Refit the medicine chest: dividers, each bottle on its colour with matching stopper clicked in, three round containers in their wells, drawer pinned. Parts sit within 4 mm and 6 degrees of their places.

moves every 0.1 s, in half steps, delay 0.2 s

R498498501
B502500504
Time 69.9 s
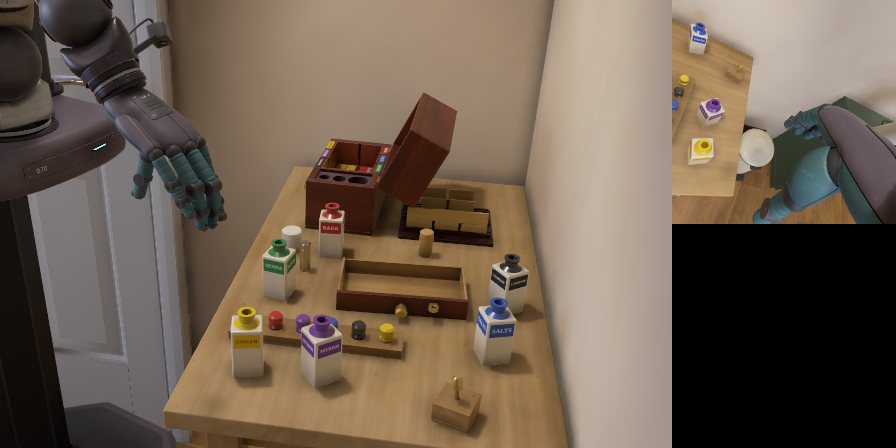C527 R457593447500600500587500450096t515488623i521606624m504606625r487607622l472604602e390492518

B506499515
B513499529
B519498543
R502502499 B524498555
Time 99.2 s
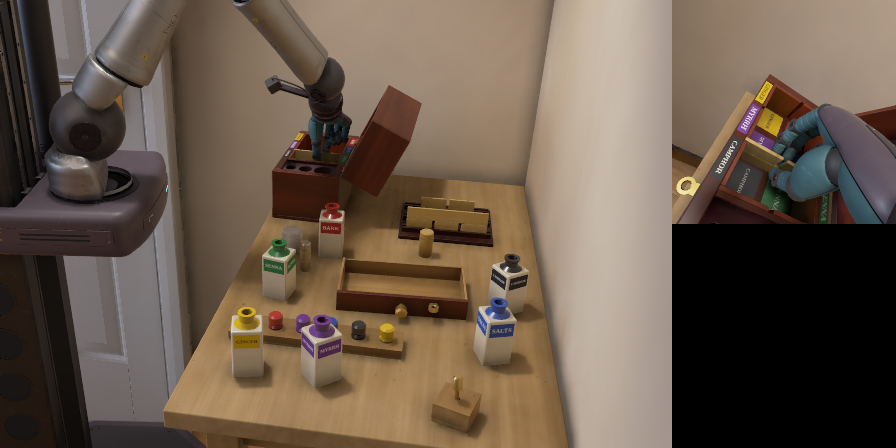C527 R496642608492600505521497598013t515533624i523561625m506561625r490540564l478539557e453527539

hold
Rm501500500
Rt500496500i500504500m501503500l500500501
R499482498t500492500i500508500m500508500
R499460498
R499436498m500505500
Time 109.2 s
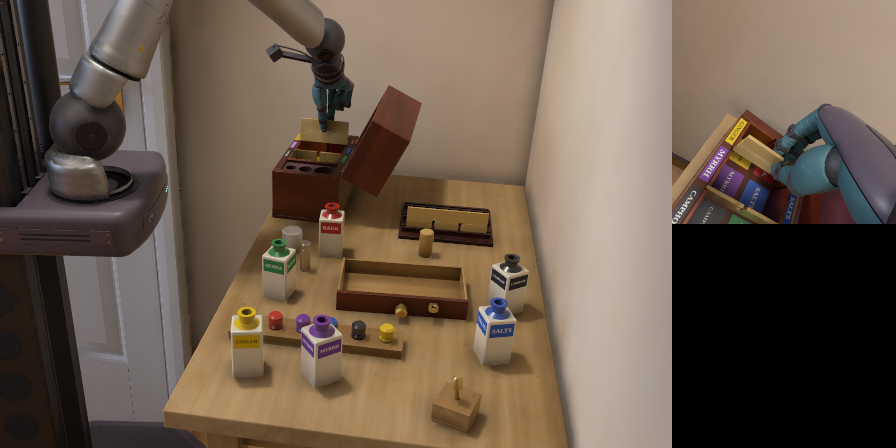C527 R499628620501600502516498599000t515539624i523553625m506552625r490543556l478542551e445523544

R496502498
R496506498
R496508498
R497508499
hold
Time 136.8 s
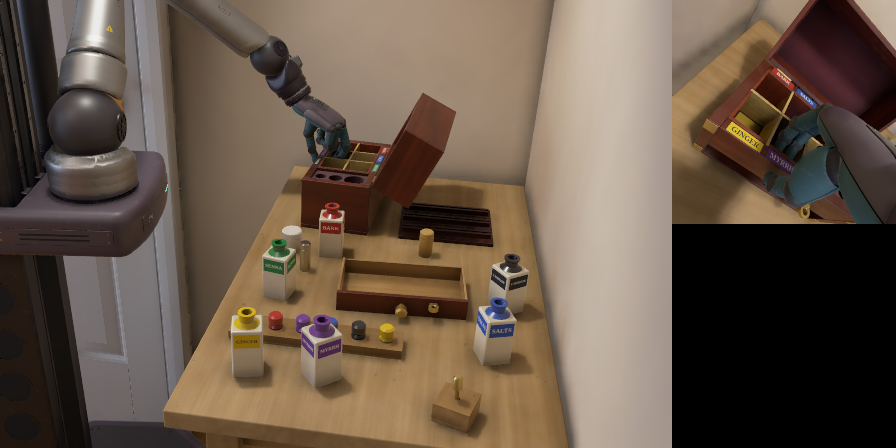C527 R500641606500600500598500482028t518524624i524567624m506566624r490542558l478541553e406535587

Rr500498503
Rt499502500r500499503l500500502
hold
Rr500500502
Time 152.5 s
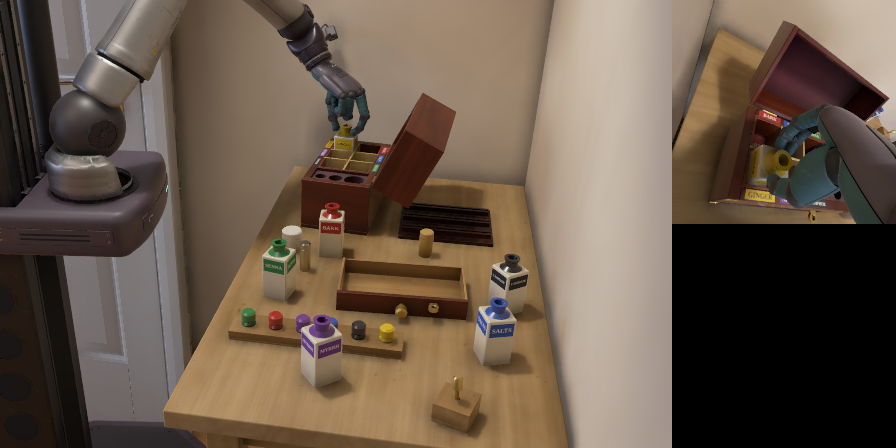C527 R510628617502600498587497450029t515525624i523569625m507569625r490541562l478540556e446531564

Rr500500502
Rl501500501
Rr500500502
R498490497t500490500i500510500m500510500r500499501
R498470497m500511500l500499501
R497454481
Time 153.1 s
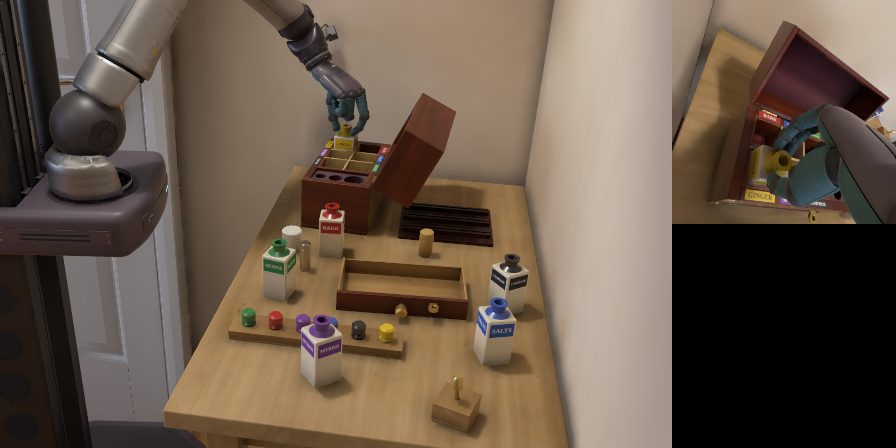C527 R510628617502600498587497450031t515524624i523570625m506570625r490541566l479540559e446531564

R495456447502502503500
R490476409503502505500
R490500383504504507500
R488518373504504507500
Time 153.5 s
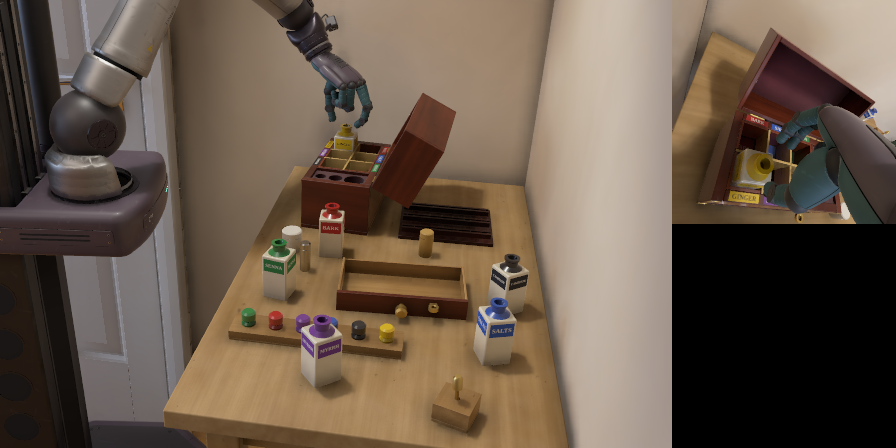C527 R509621610501600499586499450048t515516624i523579625m506579625r490540566l479539560e442526557

R489524367505504508500
R490522364505504508500
R491516363505504508500
R491510363504504507500
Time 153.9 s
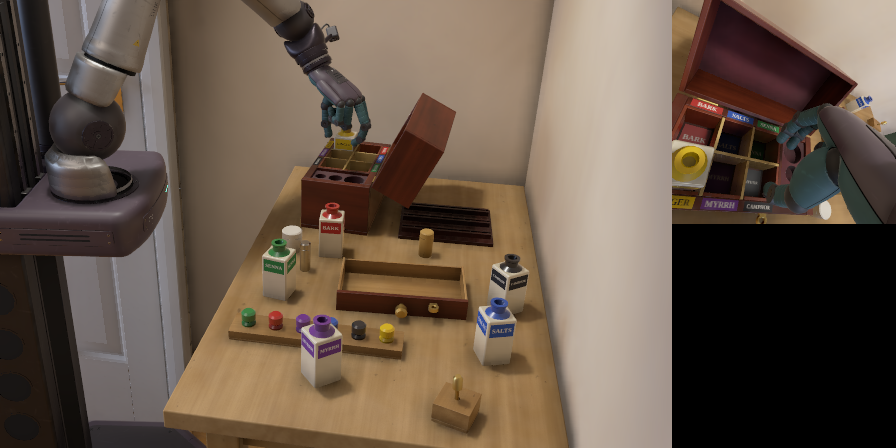C527 R507625588496600502585504448048t515515624i523579625m506579625r490540566l479539560e436520546

R494506364504504507500
R494506364504506507500
R492510365504506507500
R491520378504504507500
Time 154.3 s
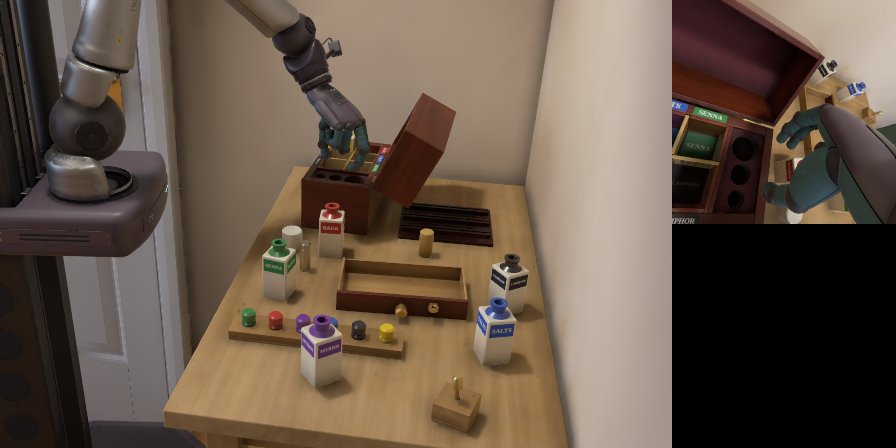C527 R506627564492600505583510446048t515515624i523579625m506579625r490540566l479539560e429516537

R491534408503502505500
R491538442502502503500
R493526471
R495512489
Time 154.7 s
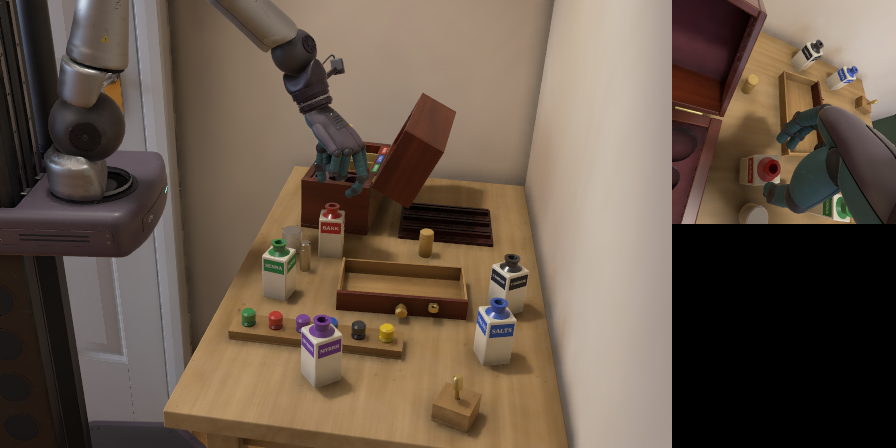C527 R505632547489599508582514444048t515515624i523579625m506579625r490540566l479539560e427515533

R498502497
hold
hold
R497514502t500506500i500495500m500495500
R493530504
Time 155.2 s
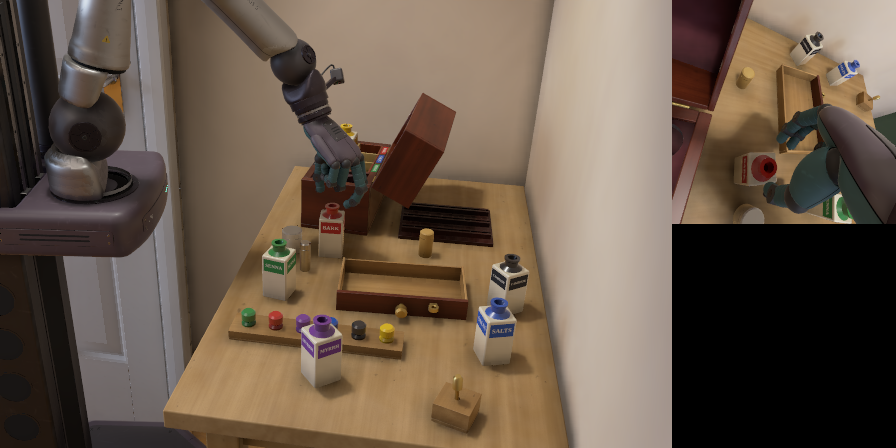C527 R505633546488599508582514444048t515515624i523579625m506579625r490540566l479539560e428515533

R493540504i500495500e532510506
R492538503t500504500i500495500m500496500
R496526500t500504500i500495500m500496500
R496512500t500504500i500495500m500496500
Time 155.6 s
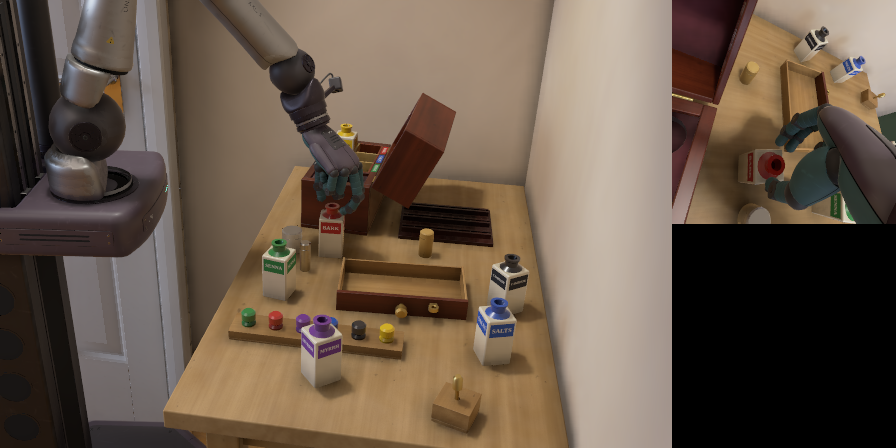C527 R504640547488599508582514444035t515522624i523572625m506573625r490540566l479539560e433517534

Rt500504500i500495500m500496500
Rt500504500i500495500m500496501
Rt500504500i501500500m500496501
Rt500505500i500501500m500496501
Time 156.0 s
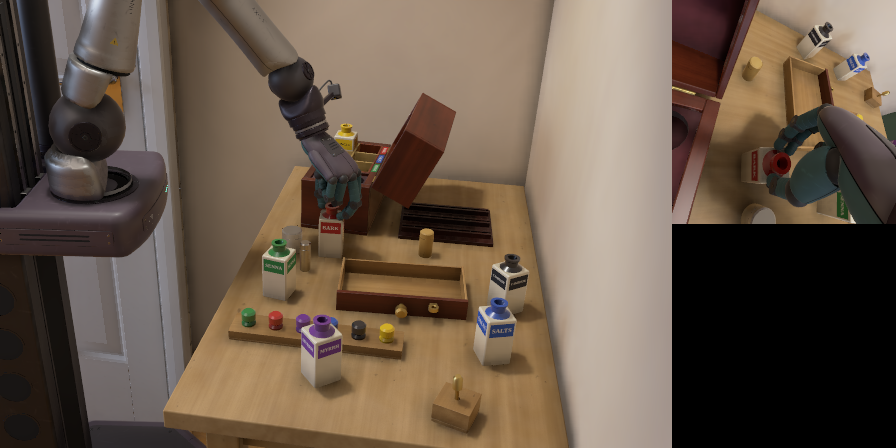C527 R504641547489599508582514444026t515526625i524567626m506568625r490540566l479539560e434517535

Rt500505500m500495500
Rt500502500m500495500
Rt500499500m500495500
Rt500504499i500497500m500499500
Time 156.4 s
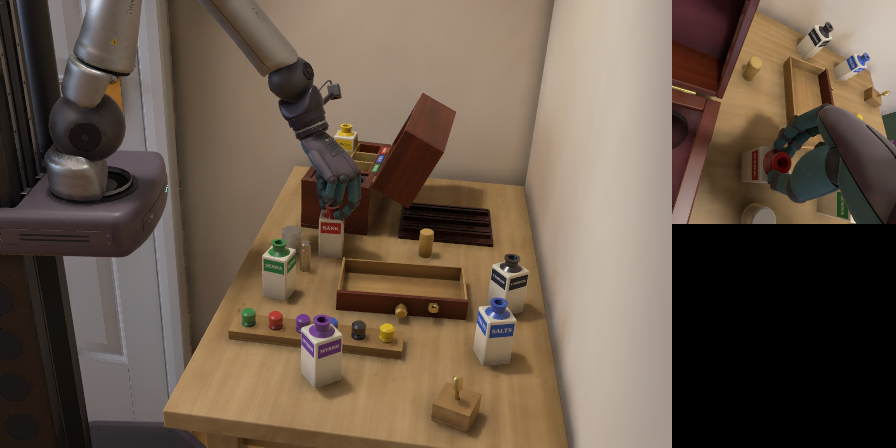C527 R504641547489599508582514444021t515529625i524569626m506562626r490540566l479539560e434517535

Rt501512497i499494499m500497498r500500499l500500498
Rt502519494i499492498m500494497r500500497l501500497
hold
R498498497i499490497m500493497r500500497l501501497
R498490497i498489497r500500497
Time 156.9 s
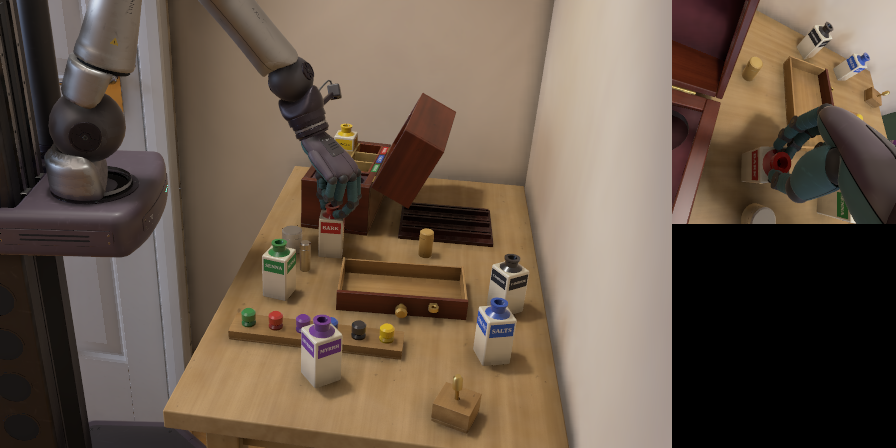C527 R504641547489599508582514444019t515531624i524569626m506562625r491540564l479539557e434517535

R499480498l500500498
R497472499r500500497l500500498
R497472499t500510497i500497499l500500498
R499478498t499510497r499500497l500501498
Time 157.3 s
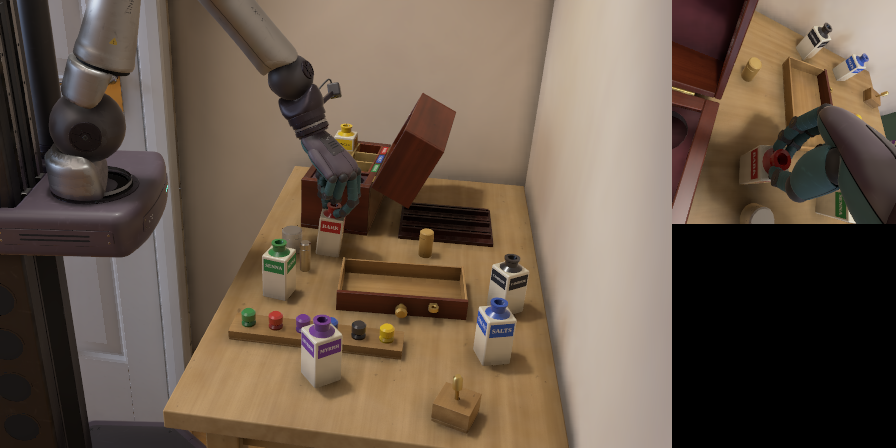C527 R504639547489599508582514444015t516534624i523564625m507563625r491540561l479540555e432516534

Rt499511497i500496499r499501498l500501498
R499494498t500513496i499495499m499491496
Rt500515495m499490495r500501499l500501499
Rt500516495i499494499r500501499l500501499
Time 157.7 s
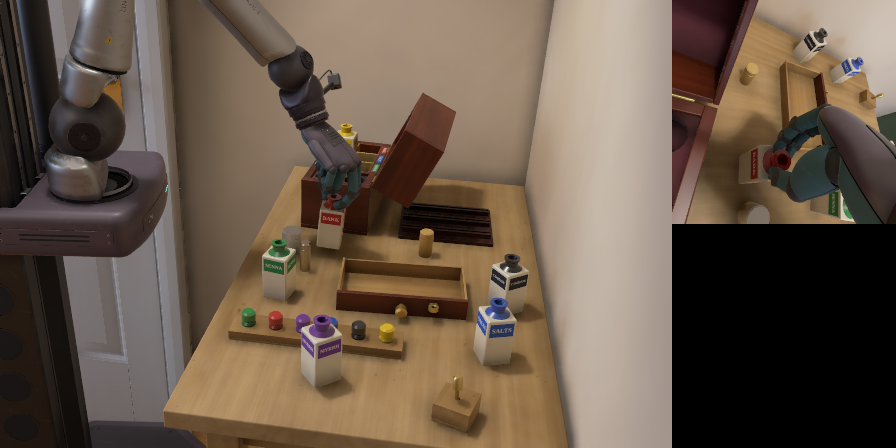C527 R504636547489599508582514444015t516533624i524564625m507563625r490540558l479541552e430516533

Rm500489496
R499486498i499494498r500501499
R497464499
R502434506
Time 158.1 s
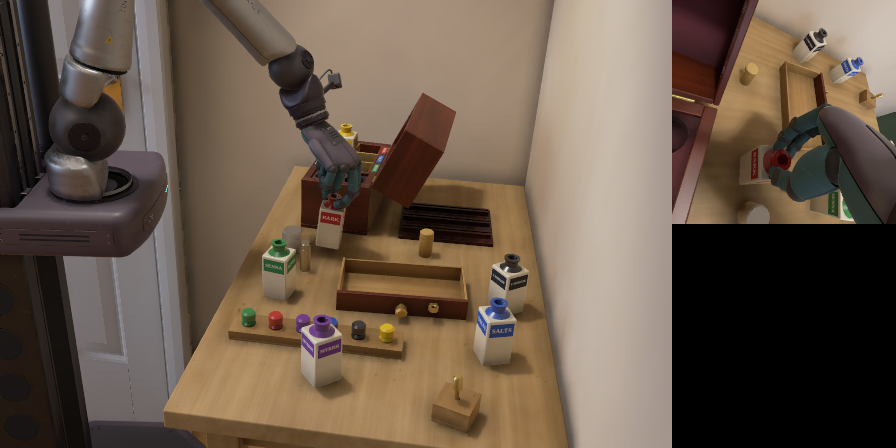C527 R504636547488599508582514444014t516534624i524564625m506563625r490541557l478542551e430516533

R504408517
R509398537499502498500
R517400556
R520414577497504499500
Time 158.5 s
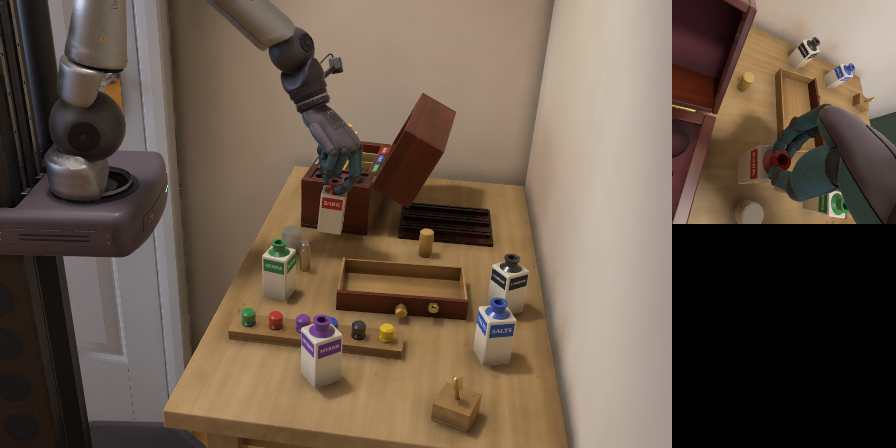C527 R505622550489599508581513444014t516534624i523564625m507562626r490542556l478542551e421514531

R527430594496504498500
R529448605498504497500
R533462612497506495500
R532472614497506495500t499515495m499489495r500501499
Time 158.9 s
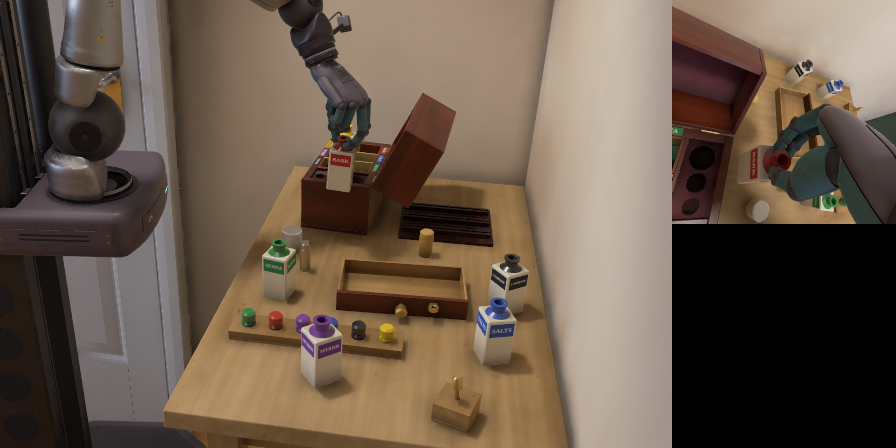C527 R509610563490599506580511442014t516534624i523564625m507562626r490542556l478542551e424514534

R532478617497506495500
R529480617
R526480619498504497500
R523482618498506497500
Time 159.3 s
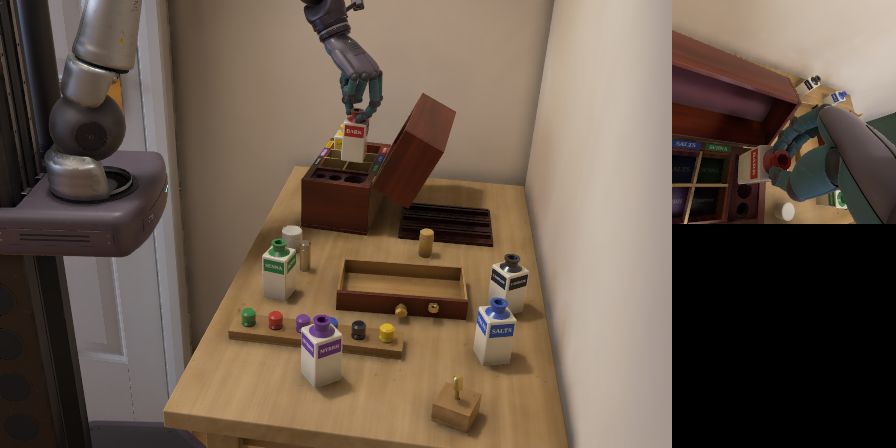C527 R515605583493600504579508439014t515534624i523564625m506562626r490543556l478542551e435518542

R521488619497506495500
R518508610
R514536589500502496500e548552564
R508554561501502497500e538544549
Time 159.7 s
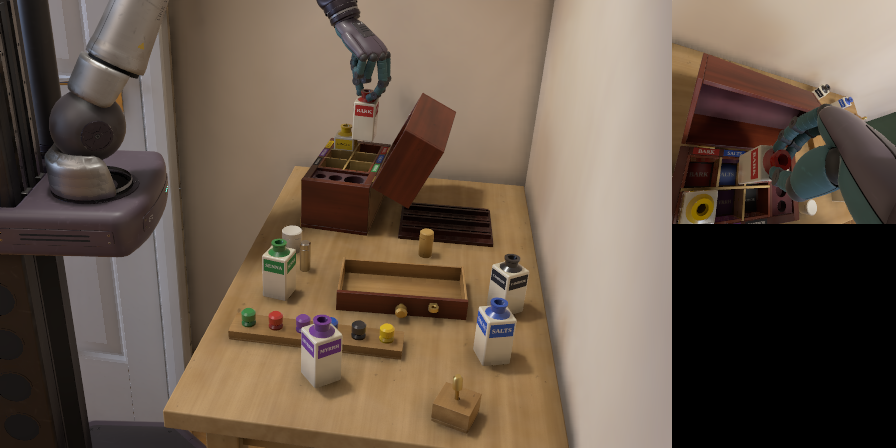C527 R520603604495600502577505436014t515534624i523564625m506562626r490543556l478542551e445526555

R503558531e528532532
R500544512e516518518
R498524501t498515495i500495499m500488494
hold
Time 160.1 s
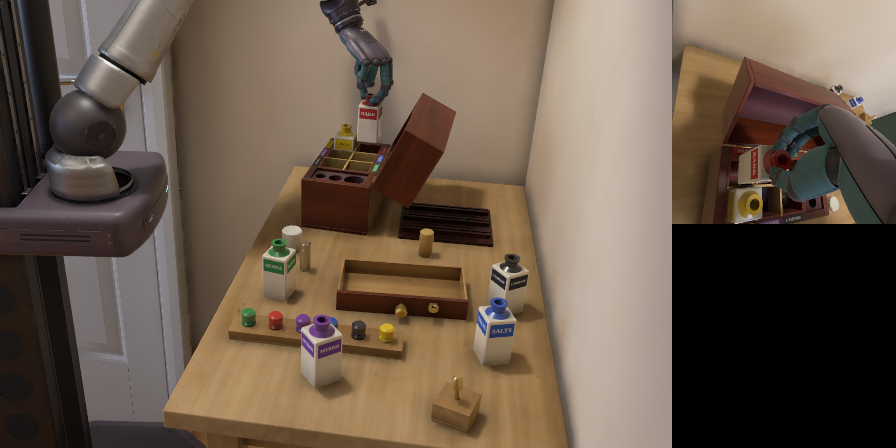C527 R521612614496600502576504435014t515534624i523564625m506562626r490543556l478542551e450532561

hold
hold
R498498497499502498500
R499500498497506499500
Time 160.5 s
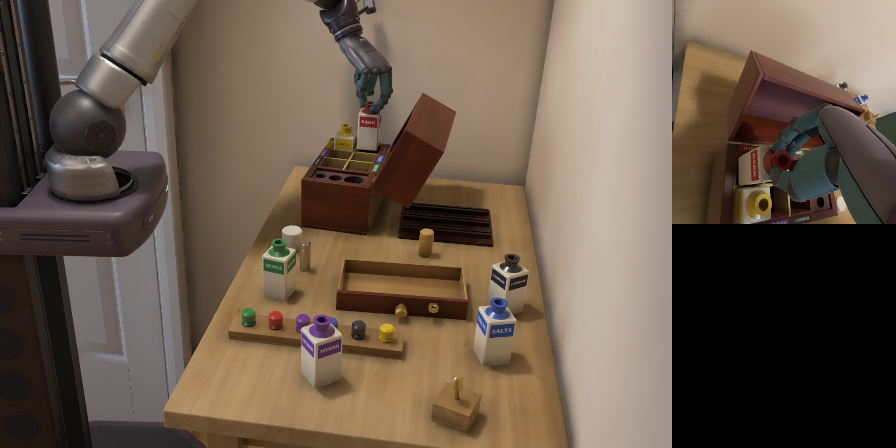C527 R521614615496600502576504435014t514534624i524564625m506562625r490543556l478542551e450532562

R500504500496512498500
R500508500
R499510498497506499500
R498510497t501515495
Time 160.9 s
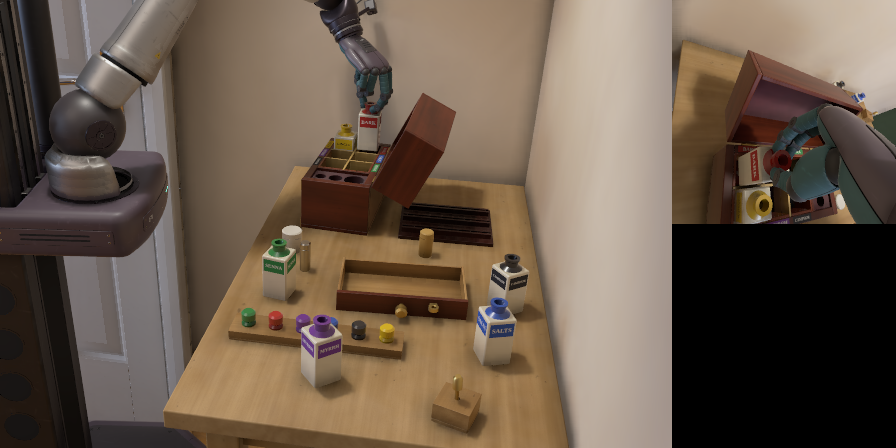C527 R522615615497600501573503432014t514534624i524563625m506562625r490543556l478542551e451534564

R498510497
R499512498
R499512498
R499512498
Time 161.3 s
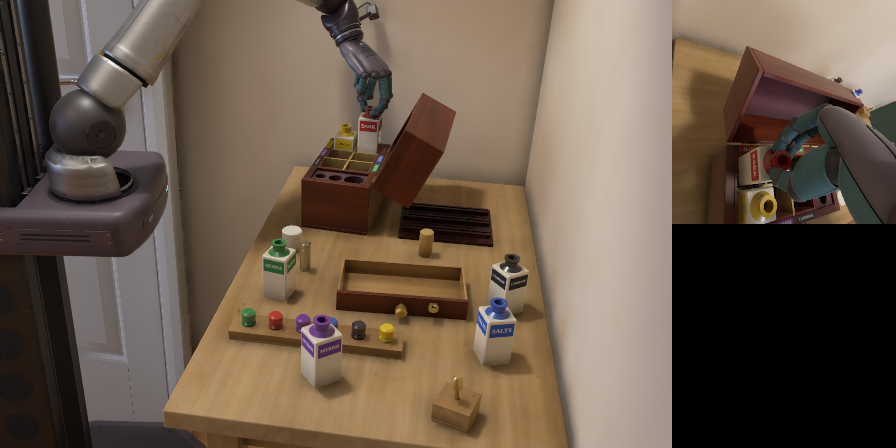C527 R522617615497600500572502431014t514534624i524564625m506562625r490543556l478542551e452535565

R496512498
R496510498
R498510497
R499510498
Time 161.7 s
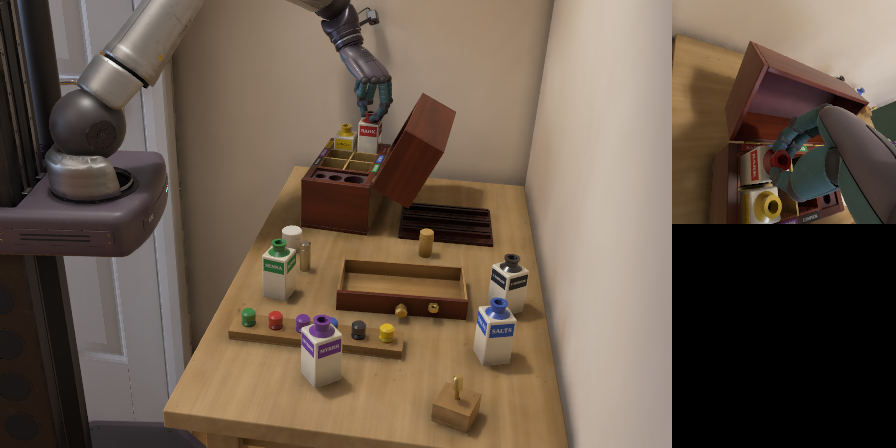C527 R522620615497600500572502431014t514534624i524564625m506562625r490543556l478542551e452536565

R499512498
R497512499
R496512498
R498512497
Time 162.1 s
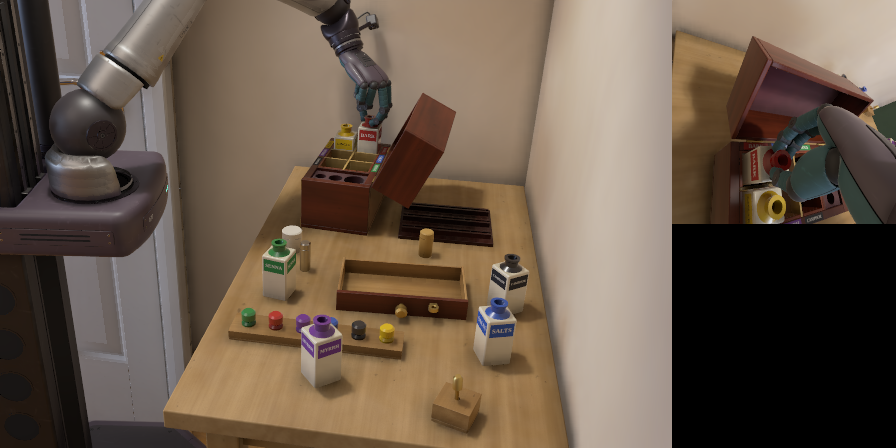C527 R522622615497600500572502431014t514534624i524564625m506562625r490543556l478542551e453536566

R498512497
R499512498
R499512498
R497510499
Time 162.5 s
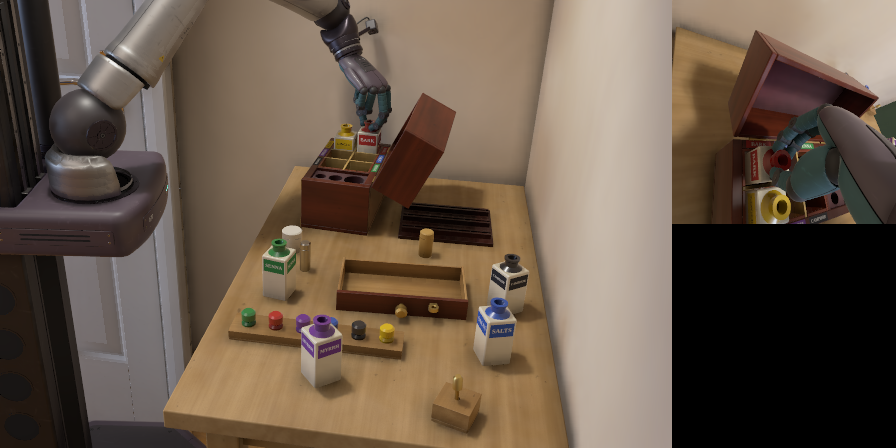C527 R522625615497600500572502431014t514534624i524564625m506562625r490543556l478542551e453537566

R496510498
R496510498
R499510498
R499506498
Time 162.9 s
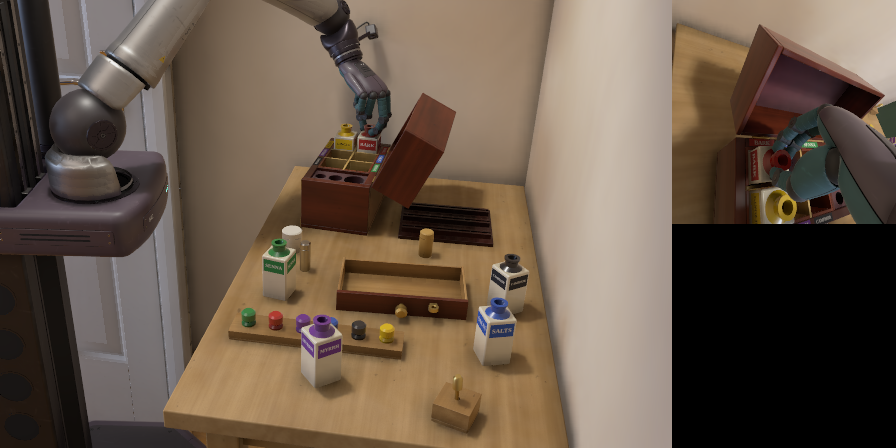C527 R522627615497600500572502431014t514534624i524564625m506562625r490543556l478542551e453538567

R499496498
hold
Rt502515495m499487493
hold
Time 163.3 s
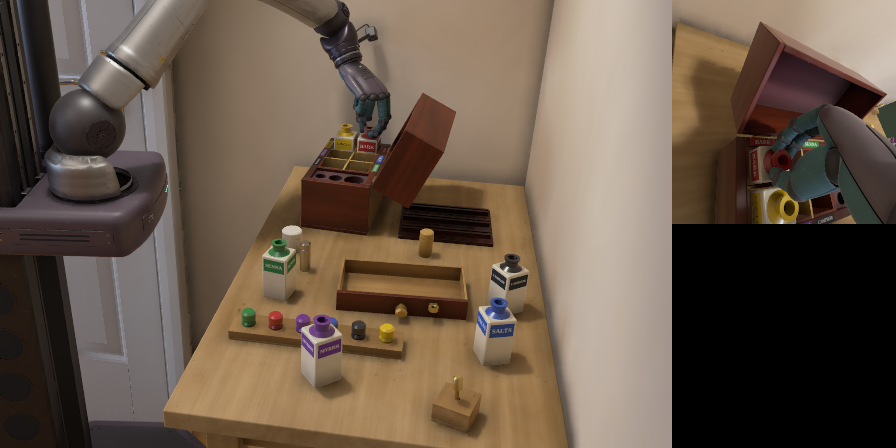C527 R522628615497600500572502431014t514533624i524563625m506562625r490543556l478542551e454538567

hold
hold
R496498498t500511497i499496499m500491496
Rt500504499i500499500m500497499
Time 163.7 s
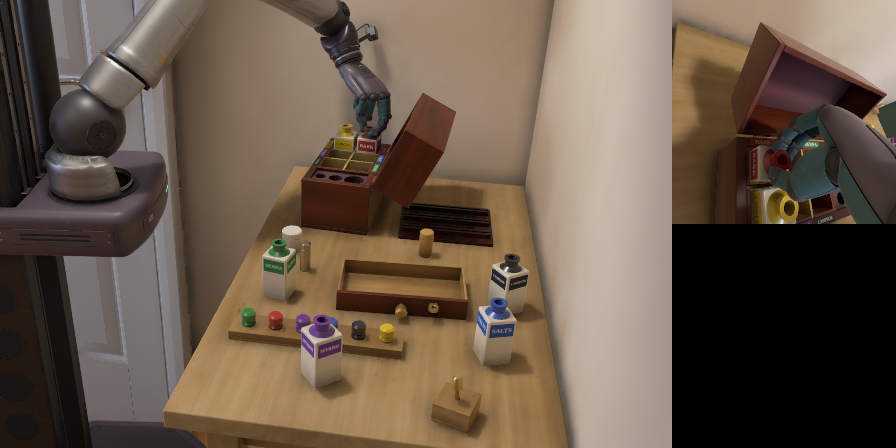C527 R522628615497600500572502431014t516533624i524564625m506561624r490543556l478542551e454538567

Rt500499500i500501500m500501500
R499500498t500497500i500503500m500503500
Rt500495500i500505500m500505500
hold
Ri500501500m500502500
Rt500498500i500498500r500499502l500499501
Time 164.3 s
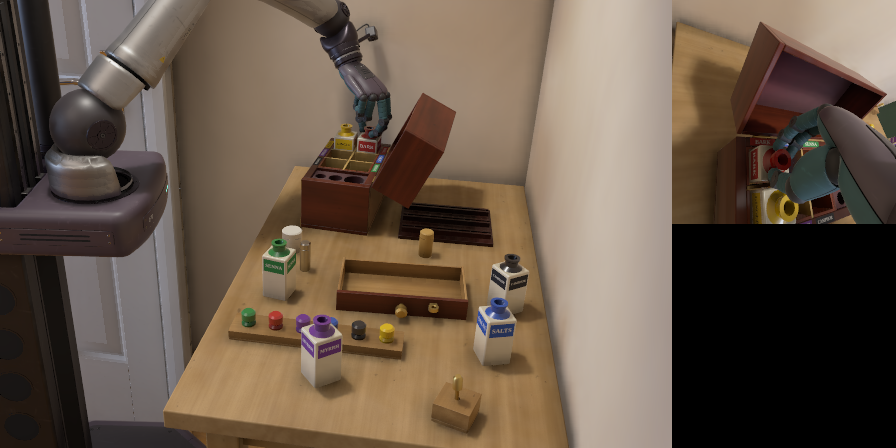C527 R522628615497600500572502431022t516529624i524568625m506566625r490543556l478542551e454538567

Rt500498500i500499500m500501500r500497503
Rr500498506l501498505
Rm501501500r500499504l501499504
Rt499499500r500500503
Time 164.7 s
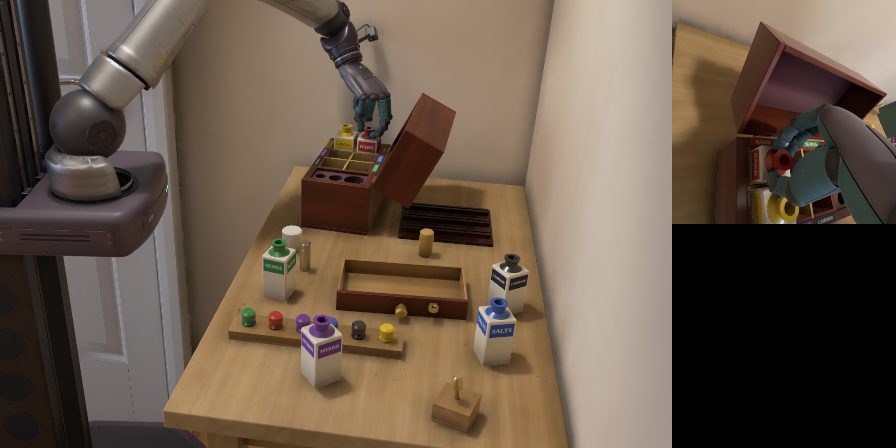C527 R522628615497600500572502431026t516526624i524568625m506568625r490540559l478540553e454538567

Rr500501504l501499503
Rr500500504
Rl500499503
R498486497t500489500i499511500m500511500r500500502
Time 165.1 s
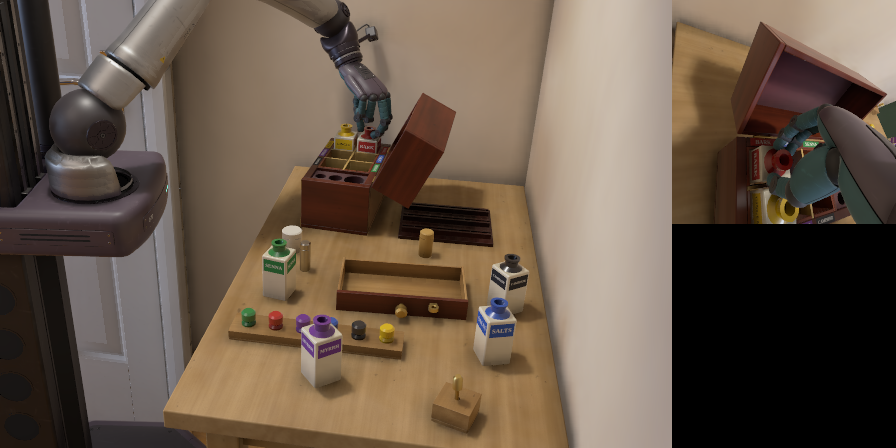C527 R522628615497600500572502431027t515526624i524568625m506568625r490541564l479539557e454538567

R498464497
R500440481
R504424457i500503500
R507420429502498499500
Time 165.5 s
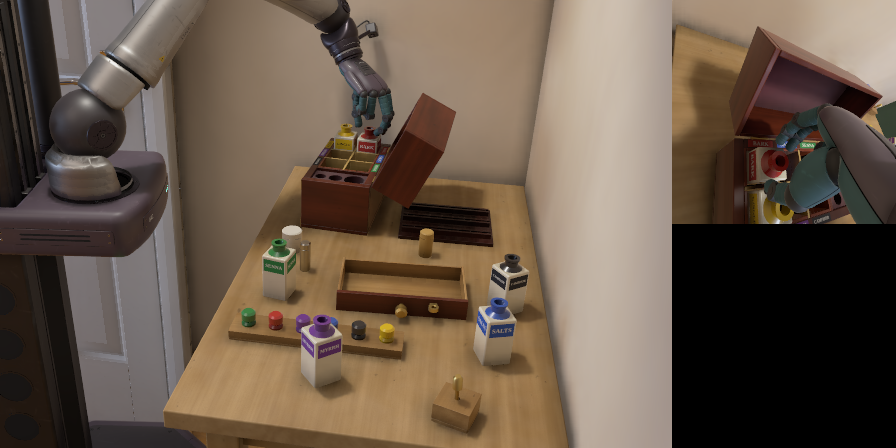C527 R522623614497600500572502431047t515516624i523578625m507578625r490540566l479539559e452536566

R509422406
R512428393500496500500
R513434385500496500500
R515440382500496500500
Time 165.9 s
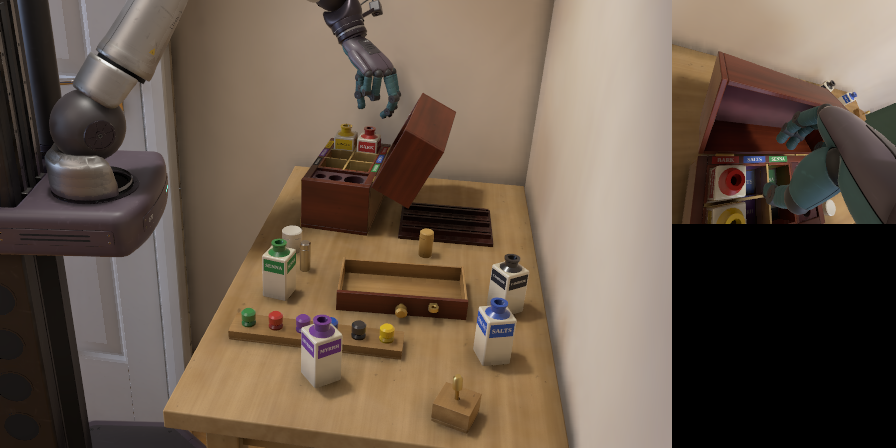C527 R524608598497600501573502432049t515515624i524579625m507579625r490540566l479539559e446527555

R517446378499496498500
R523454376499494498500
R529466375
R538480374500494500500e485486450
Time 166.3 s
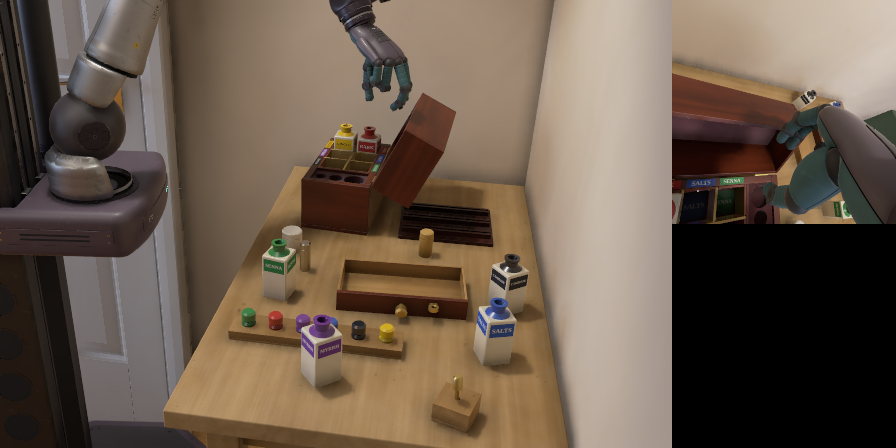C527 R527600579498600500575502434049t515515624i524579625m507579625r490540566l479539559e439520544

R547492376
R553504379500494500500
R558516383499494498500
R560528386499494498500
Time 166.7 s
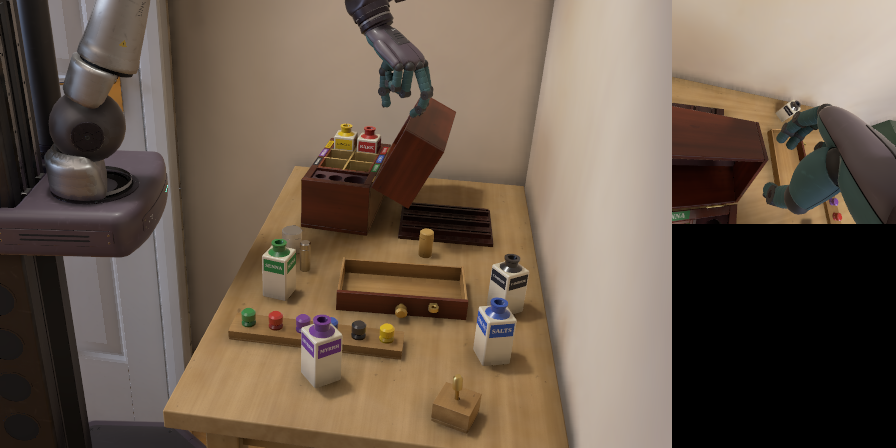C527 R535598558498600500577502437049t515515624i524579625m507579625r490540566l479539559e437518536

R565536390501494497500
R568542395501494497500
R572548400501494497500
R572554405501494497500
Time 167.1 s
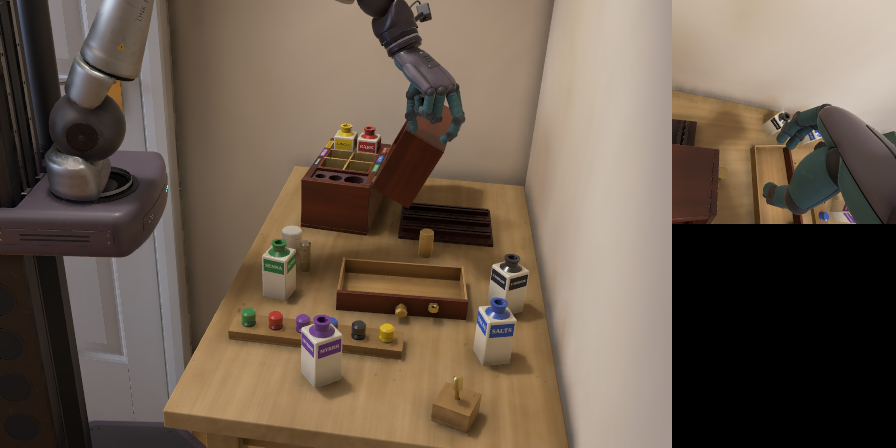C527 R547604539498600500580502440049t515515624i524579625m507579625r490540566l479539559e443521531

R570558406
R570560406499494498500
R570562408499494498500e569552456
R569568411499494498500
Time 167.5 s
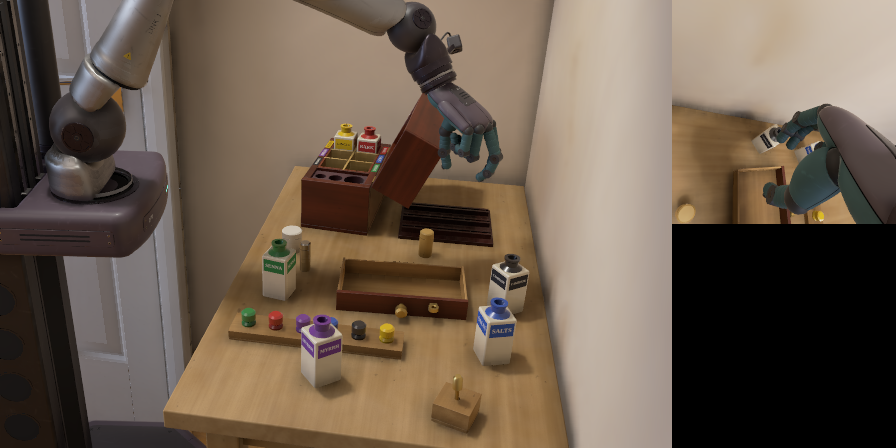C527 R559614522499600500582501442049t515515624i524579625m507579625r490540566l479539559e455527526

R567572415501496497500
R557572429501496497500
R541566445
R523552466
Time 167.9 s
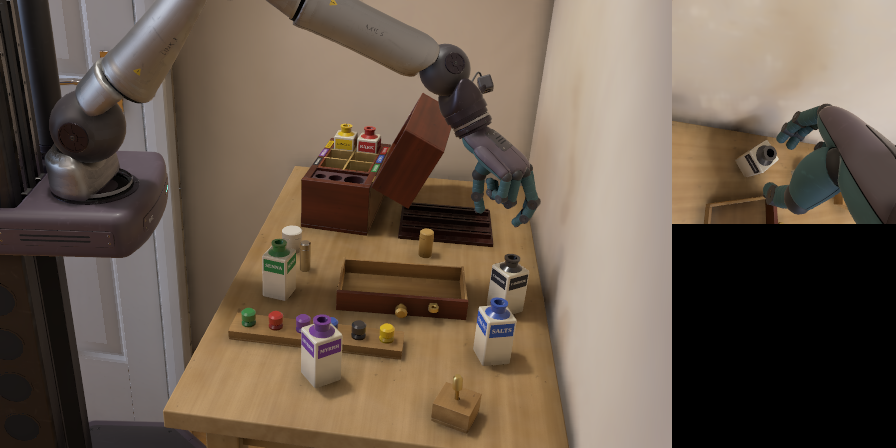C527 R571627508499600500583501445049t515515624i524579625m507579625r490540566l479539559e466538518

hold
hold
hold
hold
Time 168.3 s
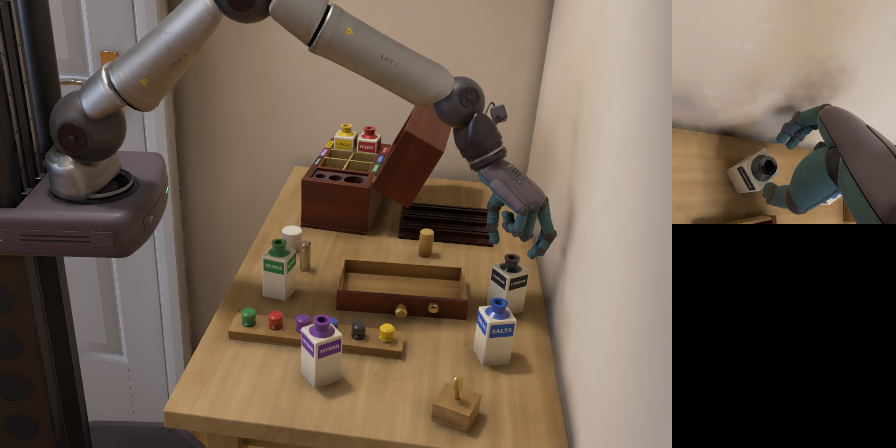C527 R575633503500600500584500445049t515515624i524579625m507579625r490540566l479539559e470542516

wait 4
R498498501
hold
hold
hold
R498516501500498500500t500506500i500495500m500495500
R497530502
